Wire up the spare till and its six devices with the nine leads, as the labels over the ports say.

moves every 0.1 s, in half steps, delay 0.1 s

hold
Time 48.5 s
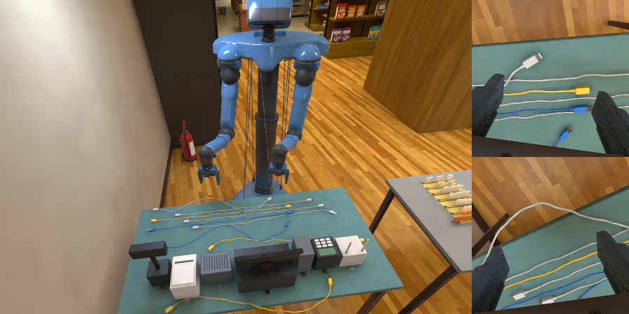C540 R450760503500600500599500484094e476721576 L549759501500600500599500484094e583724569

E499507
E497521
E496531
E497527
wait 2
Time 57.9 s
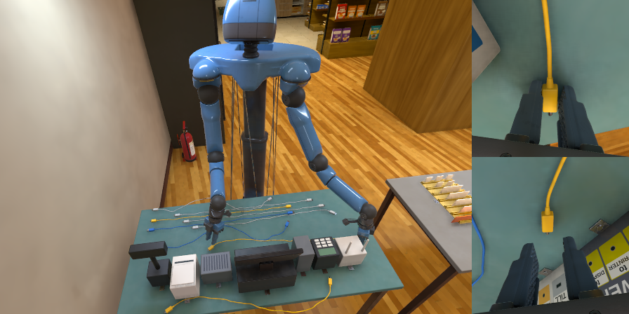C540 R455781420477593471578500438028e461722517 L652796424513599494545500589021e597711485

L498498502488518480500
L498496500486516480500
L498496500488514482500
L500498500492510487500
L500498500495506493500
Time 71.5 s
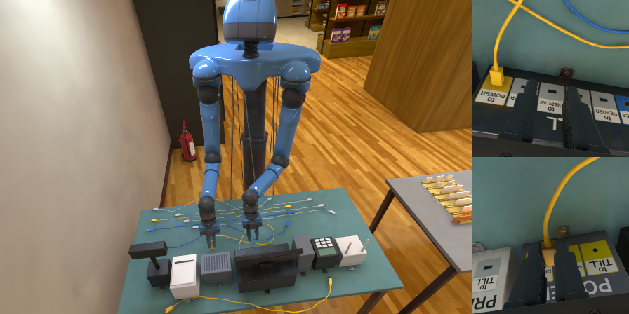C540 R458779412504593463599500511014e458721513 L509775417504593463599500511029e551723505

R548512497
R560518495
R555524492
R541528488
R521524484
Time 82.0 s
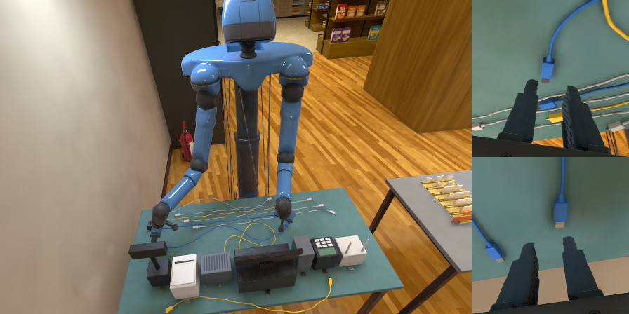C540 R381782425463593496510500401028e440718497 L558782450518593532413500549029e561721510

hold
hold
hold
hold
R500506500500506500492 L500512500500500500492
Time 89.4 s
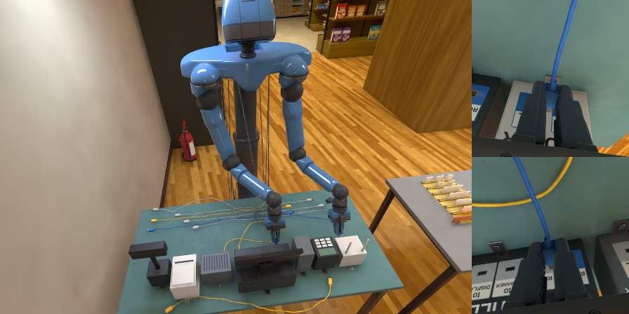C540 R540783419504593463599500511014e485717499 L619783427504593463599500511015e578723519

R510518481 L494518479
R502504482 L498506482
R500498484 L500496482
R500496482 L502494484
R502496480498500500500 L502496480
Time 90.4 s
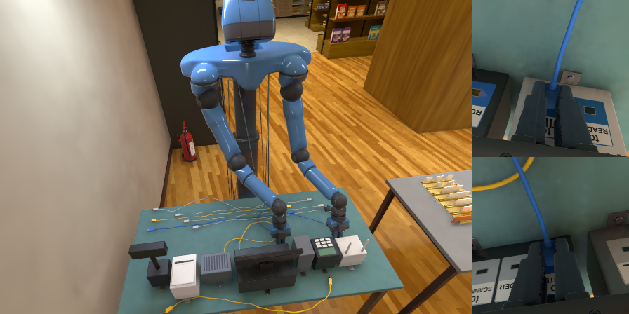C540 R544787411504593463599500511014e492710490 L617787418504593463599500511015e581719510

R507510459 L507510459
hold
hold
R506512452 L505512454494498499500
R506514448 L506514448
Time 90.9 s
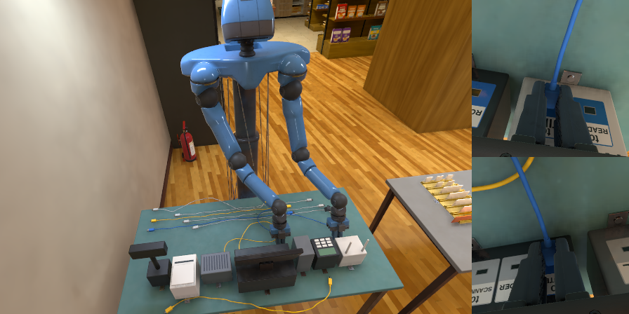C540 R544787411504593463599500511014e493709488 L617787418504593463599500510015e581719509

R506514446494500499500
hold
R507512455 L505512456
R504508464496500498500 L504508466496500500500
R503504478498500498500 L502504480498500500500
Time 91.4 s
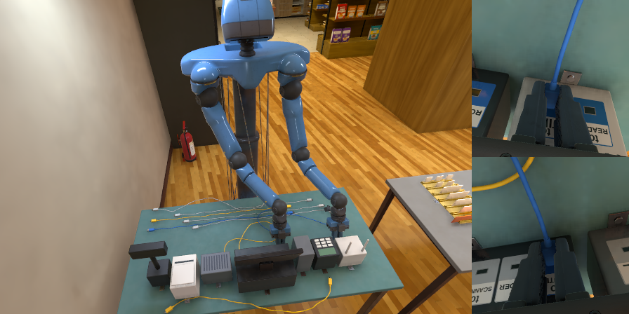C540 R544787411503593463599501511014e494709488 L617787418504593463599500511015e581719508

R501502490 L501500492
R498500498498500500500 L498498498498500500500
R498498502 L498498500500500500500
R498498502500500500500 L498496500
hold
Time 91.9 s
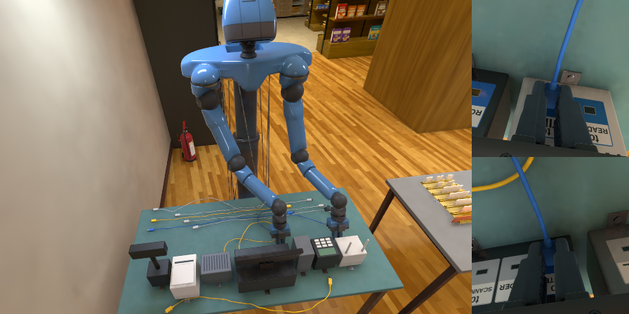C540 R544787411504593463599500511014e491712491 L617787418504593463599500511015e580721511

hold
R498498502500500500514 L498498502498500500514
hold
hold
hold
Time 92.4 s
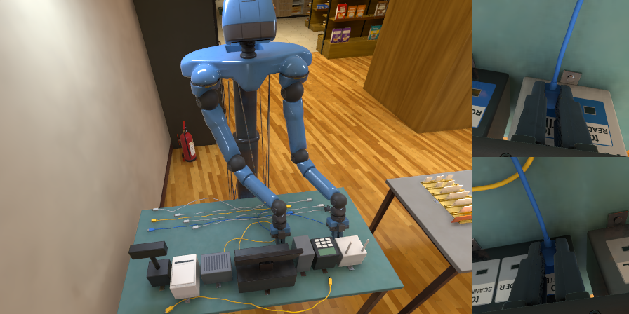C540 R544787411504593463599500511014e491712491 L617787418505593463599500511015e580721512

hold
hold
R500500500 L500500500
hold
hold
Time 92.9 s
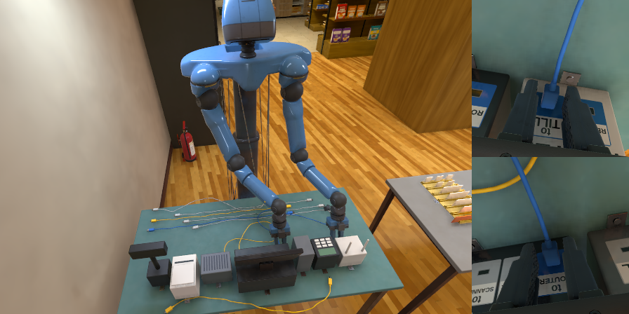C540 R544787412504593463599500511028e491712492 L617787419504593463599500511029e580721513

hold
hold
R499484508 L499492506
R496468518500502500500 L499484510
R480454530500508500500 L498472516
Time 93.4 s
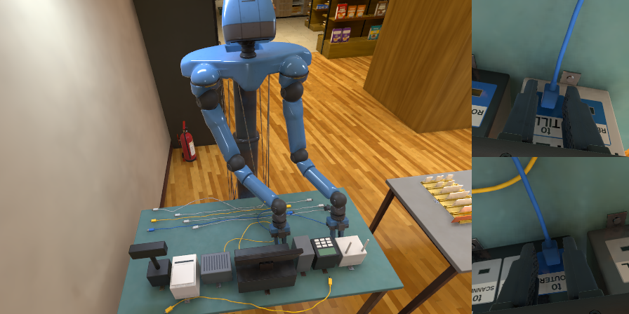C540 R544786412504593463599500511028e490713493 L616786420504593463599500511029e580721513

R459450538500514500500 L498462522500498500500
R432468534500524500500 L500460532500492500500
R408492530500534500500 L505468543500486500500
R398502529500538500500 L509484545500480500500
R400504527500538502500 L511498544500476500500
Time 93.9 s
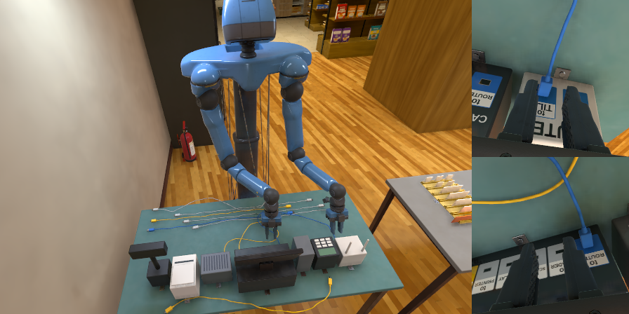C540 R532777420499593463600500497028e480720504 L617778426506593463599500515029e577723520

R400504527500538502500 L513504542500476500500
R400504529500538500500 L513506542500476500500
R400504529500536500500 L513506544500476500500
R400504529500536502500 L513506546500474500500
R400504529500538502500 L511504544500474500500
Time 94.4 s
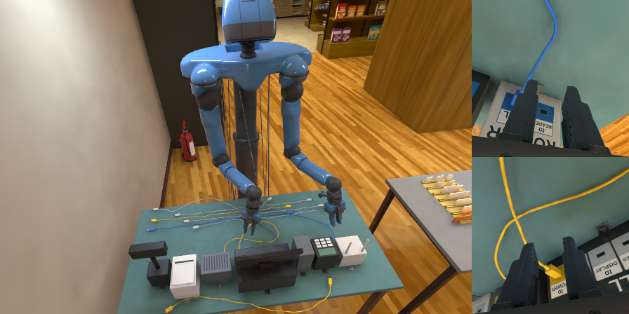C540 R502778428485593466591499459028e467725516 L620778439515593465592500539029e573725529

R402502529500538502500 L511504544500476500500
R402502531500538500500 L513506544500474500500
R402504531500538500500 L513508544500474500500
R400504531500538502500 L513508546502476500500
R402502531502536502500 L511510546502476500500
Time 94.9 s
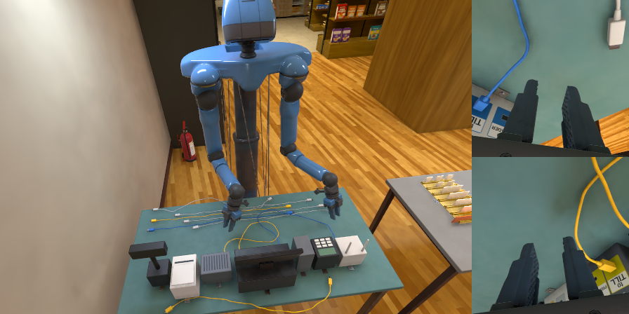C540 R477779436475593473573499431028e460726527 L623780450522593469581500558029e568726537

R402502529502536500500 L511512544500474500500
R402504529500538500500 L511512542500476500500
R402510531500538502500 L512514540500478500500
R406516530500536502500 L510514535500480500500
R419520525500530502500 L507512529500484498500
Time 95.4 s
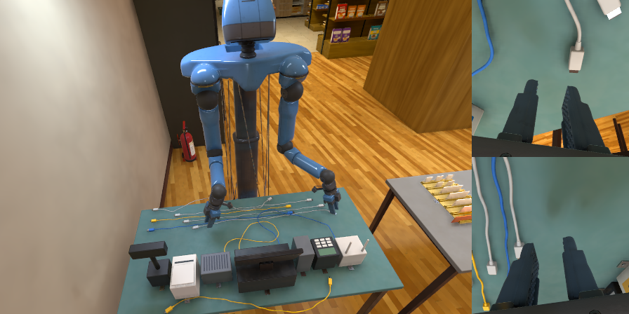C540 R447780445467593485541500409028e458726534 L627783463528593476564501577029e565726543

R433522521500526502500 L506508521500488498500
R452518515500518502500 L502504514500492500500
R469512509500510502500 L503502510500494500500
hold
R498500500500502500500
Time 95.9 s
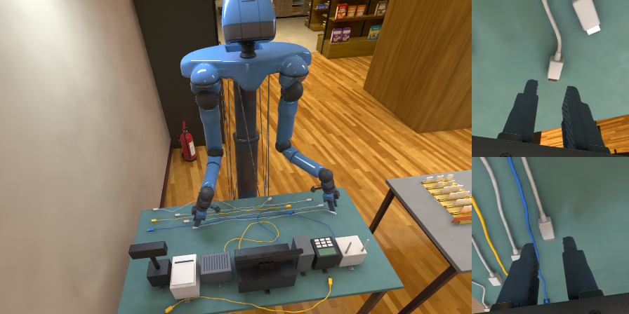C540 R431785450464593492521500402028e459726535 L628785469531593479555500583029e563726546

R500500500 L500500500
hold
hold
hold
R500512500500498500492 L498512502500498500492
R500524500 L498524504
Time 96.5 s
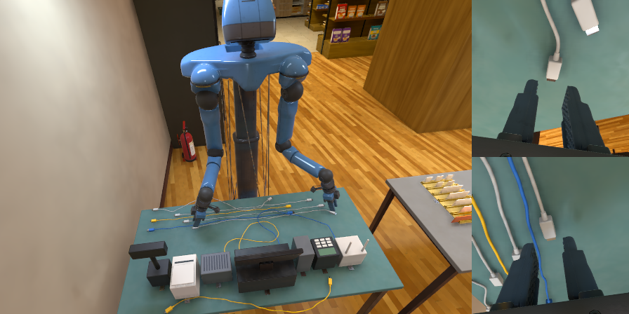C540 R430785451463593492520500402028e459726534 L628785469532593479555500583029e563726546

R500534500500496500500 L498534504
R500536500500494500500 L498540502500498500500
R500530502 L498534502
R500522502500498500500 L498522502
hold
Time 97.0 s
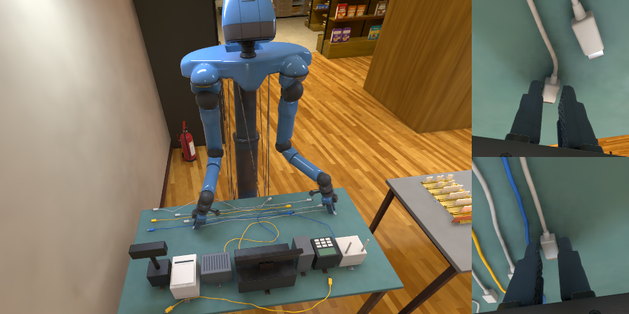C540 R430794451464593491523500403020e459726534 L628794470532593480554500584021e563726546

R500502500 L500502500
R500504500
R500502500500500500480 L500500500502500500480
hold
hold
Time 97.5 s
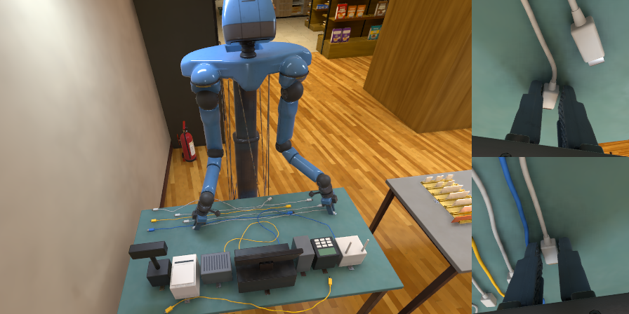C540 R430795451463593491524500403020e459726534 L628795470532593480554500584021e563726545

hold
hold
hold
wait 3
R504488502 L496484504
R506470505 L491468507
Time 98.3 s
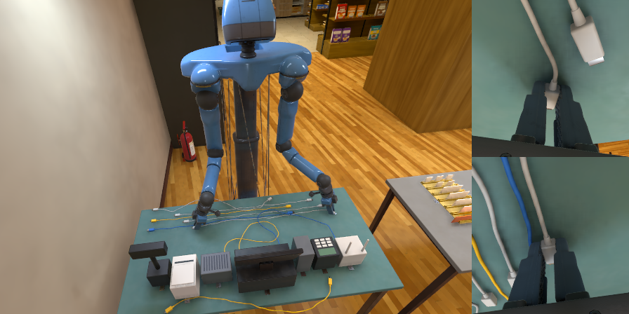C540 R430795451463593492524501403014e459726534 L628795470532593480554500584015e563726545

R502446502500492500500 L483448508498502500500
R494432495500484500500 L469436505498506500500
R480446480500476500500 L445446488500512500500
R466468464500468500500 L425464465500518500500
R459484455500464500500 L413482452500522502500
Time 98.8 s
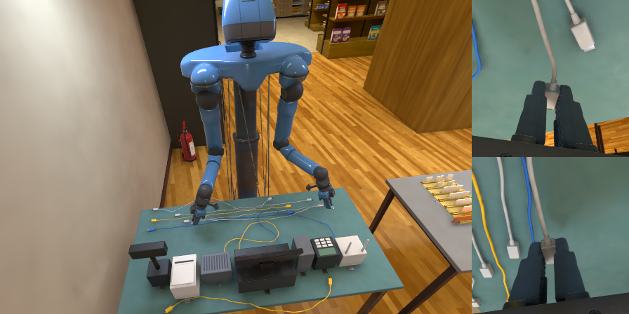C540 R429782449465593487535500406014e460726536 L620782470531592478558500582015e560726551

R459492453500464500500 L411494448500524502500
R461496455500464500500 L409498447500524500500
R463496457500464502500 L407498447500524500500
R463498457500464502500 L409498449500524502500
R461498457500464500500 L409500451500524502500
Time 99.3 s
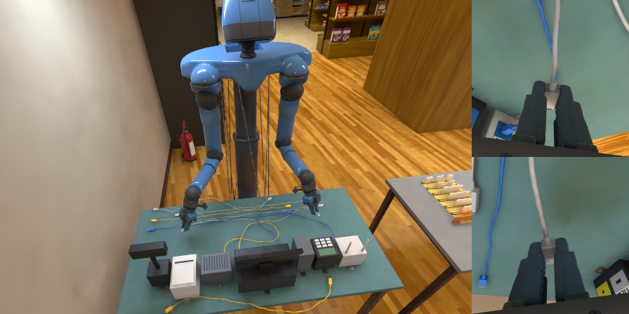C540 R418780437471593476564500423014e458726528 L595780457526592472574499567015e564726551

R461498457500464500500 L407500449500524502500
R463500457500464500500 L407500447500524502500
R463500457500464500500 L407500447500524502500
R463498457500464500500 L407500449500524502500
R462498459500464500500 L409498451500524500500
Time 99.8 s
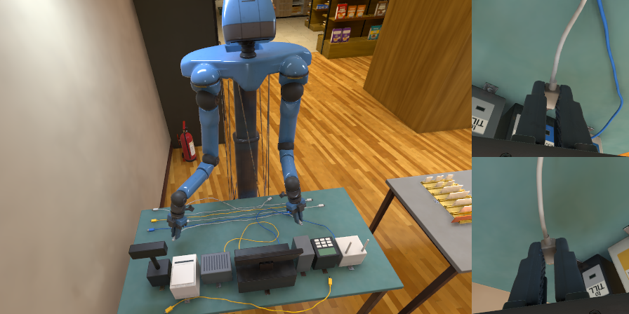C540 R407780425481593468587500450014e453725516 L570779443519593467587500549015e566726542

R462498459500464500500 L409498451500524500500
R462496459500464500500 L407498451500524502500
R462498459500464500500 L409498451500524502500
R462500459500464500500 L411498452500522502500
R464498462500466500500 L415498454500522502500
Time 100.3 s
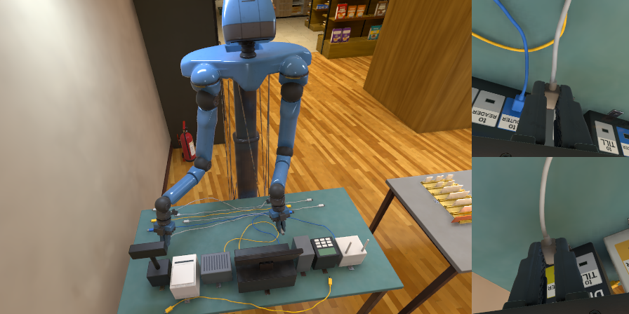C540 R397779414494593464598500482014e443721503 L545779429511593464596500528015e562725527

R470496466498470502500 L426498461500520500500
R475496473498476502500 L439498469500516500500
R484498482500482500500 L458498479500510500500
R489498491500488500500 L475498487500506502500
L489498495500504502500
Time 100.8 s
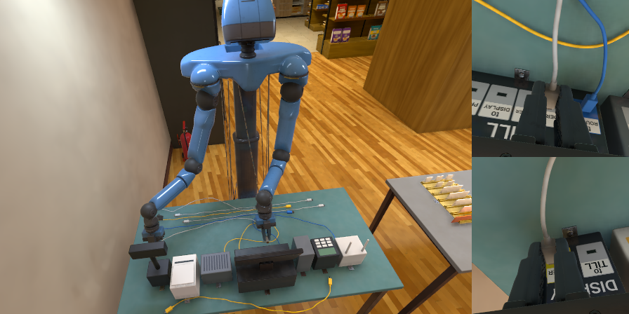C540 R389779405502593462600500507014e433714492 L527779420505593463599500513015e555722514

hold
R502498500
hold
R502500498 L498500500
R514504498 L487504494
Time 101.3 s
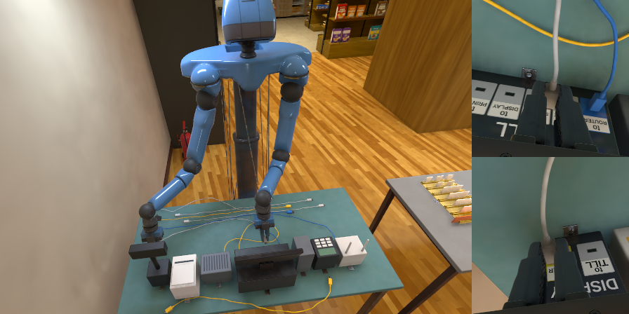C540 R389779405504593462599500511014e432714491 L525779419504593463599500511015e554721514

R530510497 L471510489
R551516494 L453518485
R562520489 L446524480
R550528486 L458528477
R528530481 L477530475
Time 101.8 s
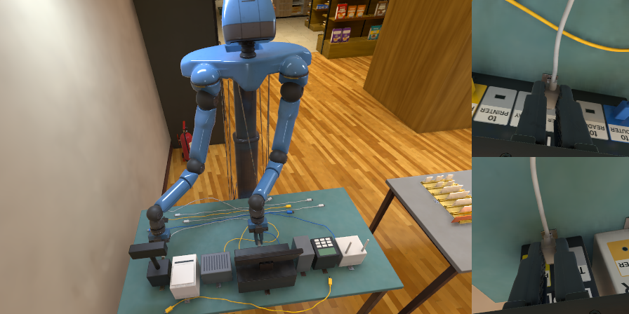C540 R399782403504593463599500511014e437716493 L515783415504593463599500511015e549718507

R512520481 L490520479
R504506482 L500506482
R502498484 L502498484
R504496484 L504496484
R502496480 L502496482498500500500
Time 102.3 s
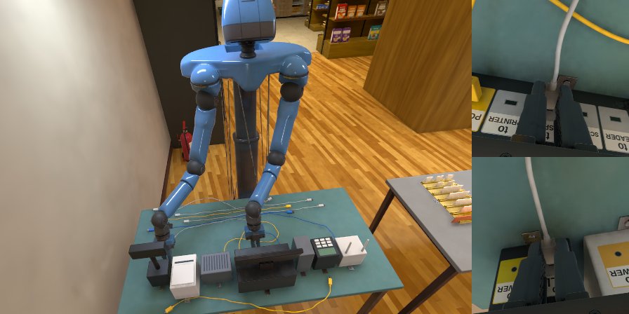C540 R403787398504593463599500511014e437714489 L512787409504593463599500511015e545714500

R503498474 L503498474
R504502468494500499500 L502502468496500500500
R504506462 L502504462494500499500
R503508458 L502508460
R503510456 L503510456494500501500
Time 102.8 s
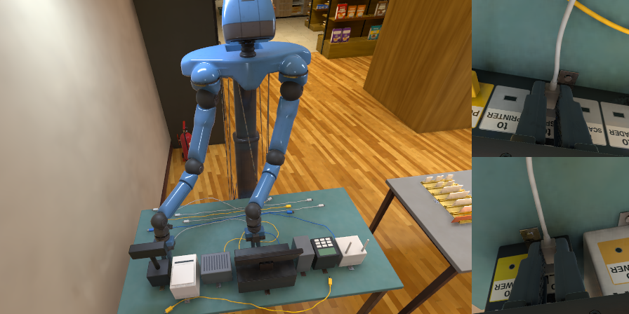C540 R403787396504593463599500510014e436711485 L513787407505593463599499511015e544711496

R503510456494500499500
L503510456
hold
hold
R503512452 L504512450
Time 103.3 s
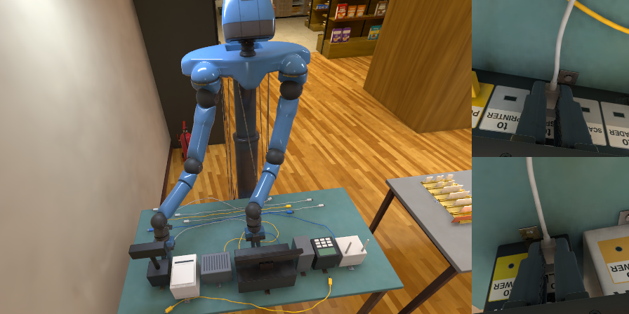C540 R403787396504593463599499511014e435710483 L513787407504593463599499510015e543710495

R504514446 L504514446
L504514444
L504514446
R503512454 L503512454
R504510466 L502510464
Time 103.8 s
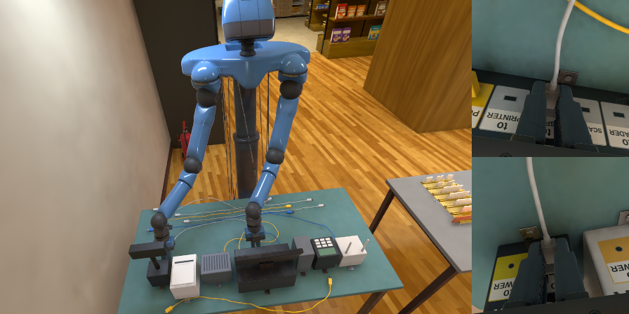C540 R403787396504593463599499510014e435709482 L513787407504593463599499510015e543710494

R502506478496500502500 L500506478498500502500
R501502490498500500500 L501502490
R502500496 L500500496498498500500
R502498498500498500500 L502498500500498500500
R504498498 L502498500
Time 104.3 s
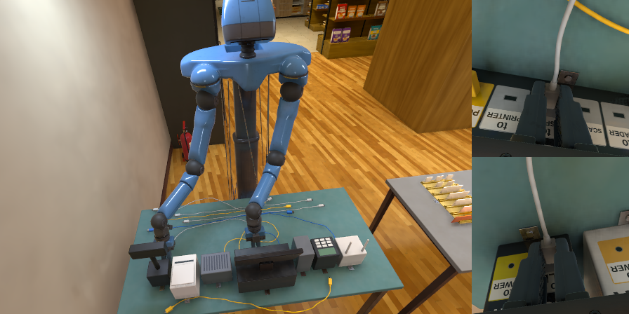C540 R403787396504593463599500510014e437713486 L513787407504593463599500511015e545713498

R504498498
hold
L502498502
R502498502500500500514 L502498502500500500514
R502498502
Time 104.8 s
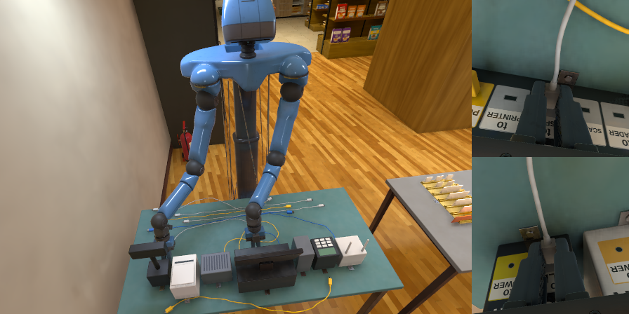C540 R403787396504593463599500511014e437713487 L513787407504593463599500511015e545713499

hold
hold
R502498504
hold
L500500502
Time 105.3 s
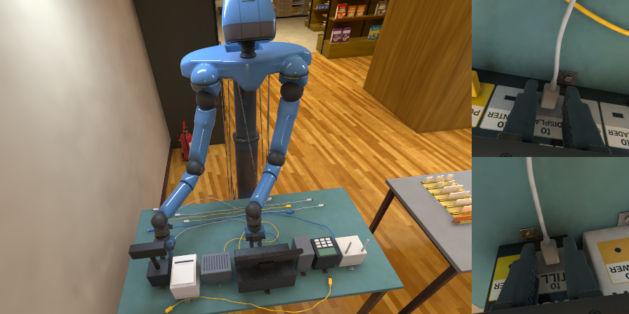C540 R403787397504593463599500511028e437713487 L513787408504593463599500511029e545713499

hold
hold
hold
hold
R499484508 L499484508
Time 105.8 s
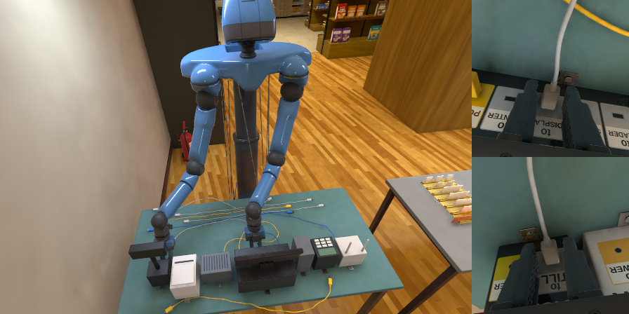C540 R403787397504593463599500511028e437713487 L512787408504593463599500511029e545713499

R498470518 L500468518
R500456534500506500500 L510456533500494500500
R501448544500514500500 L527450545500488500500
R504466549500524500500 L552466552500478500500
R509490547500532500500 L574490555500468500500
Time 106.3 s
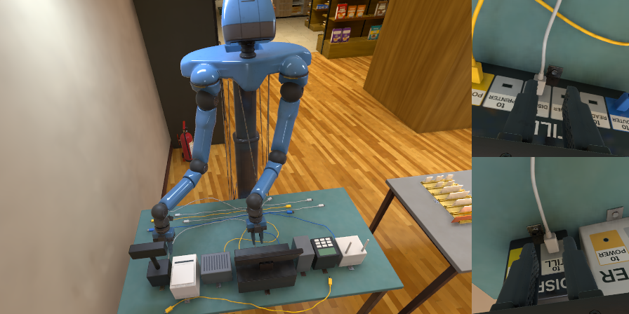C540 R403777404501593463600500503028e440718495 L516777416506593463599500517029e548718507

R511502546500536500500 L586504554500462500500
R509504545500536500500 L589504552500462500500
R509506545500536500500 L586504554500462498500
R509506545500536500500 L584504554500462498500
R509504547500536500500 L584504556500464498500
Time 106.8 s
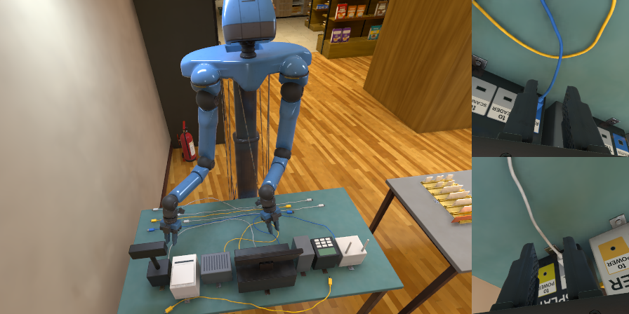C540 R405777417488593465595500470028e448723508 L540778431518593467587500550029e558724523

R509502547500536500500 L584502556500464500500
R509504547500536500500 L584504556500464500500
R511504548500536500500 L584504554500464498500
R511504548500536500500 L584504554500462498500
R509504547500536500500 L584502554500462500500
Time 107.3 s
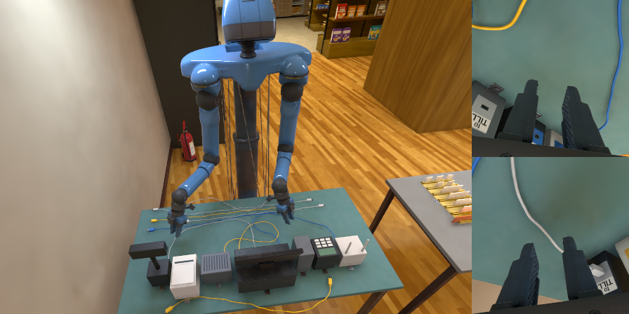C540 R408778430477593470579500439028e454726519 L563778446528593475564500576029e565726537

R511504548500536500500 L582502556500464500500
R511504548500536500500 L582502556502464498500
R511506548500536500500 L582504558502464498500
R511508548502536500500 L582504556500464498500
R511508548502536500500 L582504556500464498500
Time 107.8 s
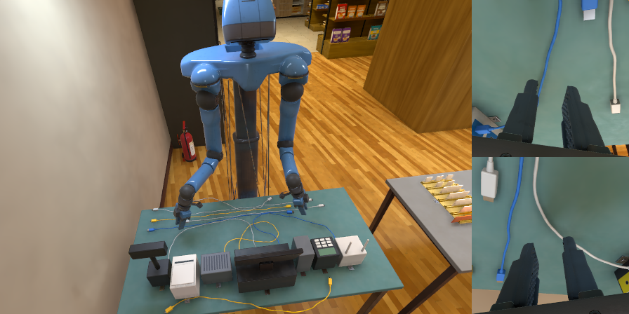C540 R411779442469593479556500417028e459726529 L584779460534593486537500593029e566726548

R511512548500534500500 L582504556500464500500
R511516548500534500500 L582508554500464500500
R511516546500534500500 L578514553500464498500
R509516541500530500500 L569518546500470498500
R508514533500524500500 L556520537500476498500
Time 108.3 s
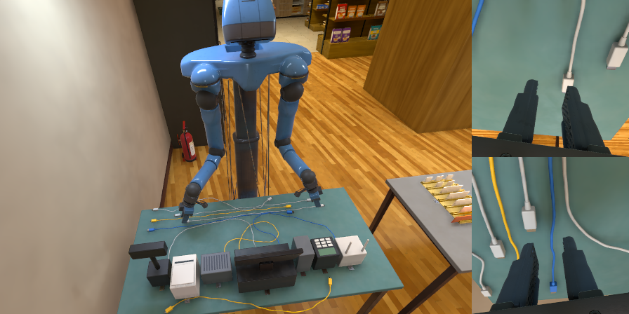C540 R414783457463593491523500403028e461726536 L608782477537593500500500600029e562726553

R505510523500518500500 L539516525500482498500
R505506513500512500500 L524510515500490498500
R501502506 L511504507
L504500502500498500500
L500500500
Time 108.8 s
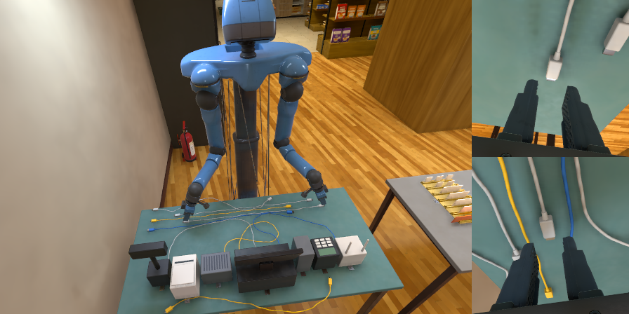C540 R415785461462593496511500401028e462726539 L616785482537593504489500599029e561726552

hold
hold
hold
L500500498
hold
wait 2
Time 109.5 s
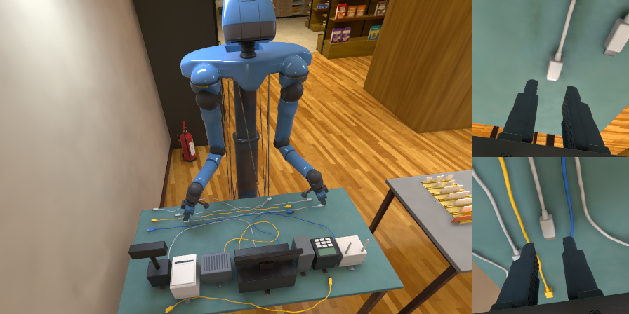C540 R415785461462593496511500401028e462726539 L616785482537593504488500599029e561726552

R500512500500500498492 L496510500500502500492
R500526500 L494522501
R500534500500500500500 L494534501502502500500
R502538500 L496540502
R502532500 L498532500500502500500
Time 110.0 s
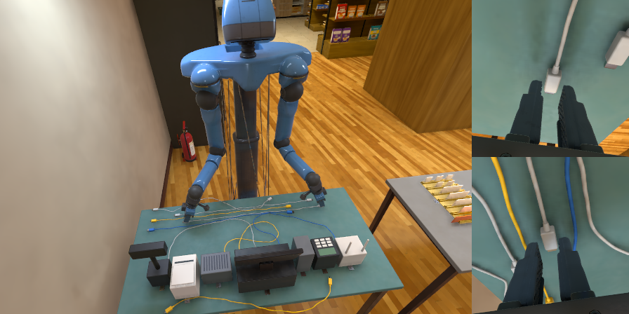C540 R415790461463593496511500401020e462726538 L615790482537593504490500599021e561726552

R500520500 L498520500
R500510500 L500510500
hold
hold
R498498500500500500480 L500500500500500500480
hold
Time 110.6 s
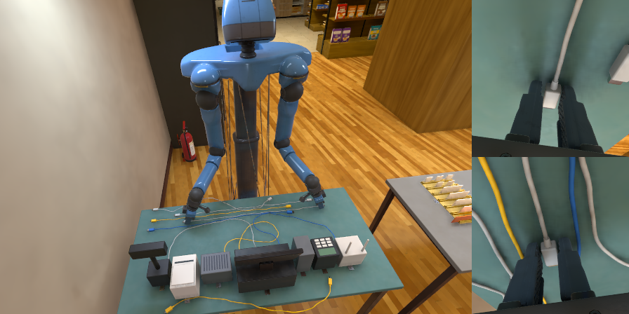C540 R415795461463593496511500401020e462726538 L615795482537593504491500600021e561726552

hold
hold
hold
hold
hold
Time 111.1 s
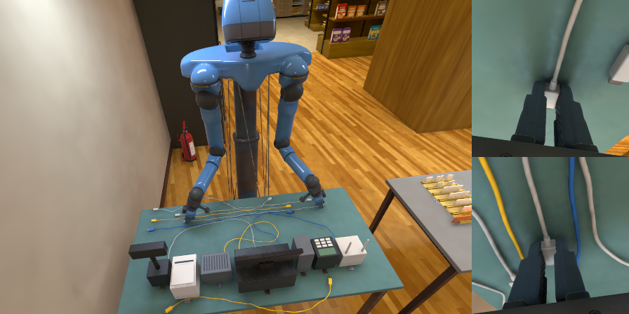C540 R415795461463593496511500401015e462726538 L615795482537593504491500600015e561726552

hold
R504484502 L496484504
R507466505 L489466505
R510448501500494500500 L478446501500504500500
R511438495500486500500 L464434494500510500500
R506450479500476500500 L446446476500520500500
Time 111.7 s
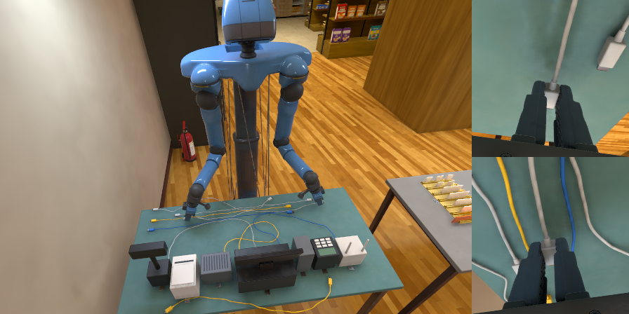C540 R417786461463593495515500401014e462726540 L611786482537593503493500600015e561725554

R503470460500468500500 L431468454500530500500
R499482452500464500500 L424486445500536500500
R499490452500464500500 L422496443500538502500
R501494454500464500500 L422498443500538502500
R501496456500464500500 L422500443500536502500
